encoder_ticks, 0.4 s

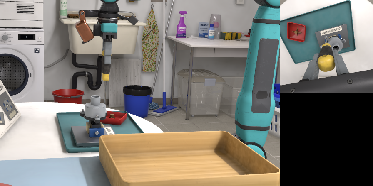R joints 8 -9 107 0 82 -5, 558 -70 980, 0 0 -100, 5 100 0, 31. Camera 874 1430 1217, -27 -94 -22, -96 27 5
2139,1944,3264,2048,2980,1990,31

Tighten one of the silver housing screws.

2139,1944,3268,2050,2975,2664,23
